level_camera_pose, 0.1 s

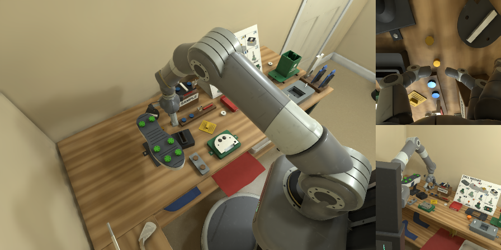R -86 833 646, 0 100 0, -33 0 94, 29, tips 0 -27 158, 30 125 156, 0 25 160, -30 125 157. Base. Camera 875, 0 81 59, 100 0 0
R478708411500600500467500594029t500500500i500500500m500500500r500500500 B500500500

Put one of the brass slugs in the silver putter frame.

R478709411500600500467500594028m500499500r500499500
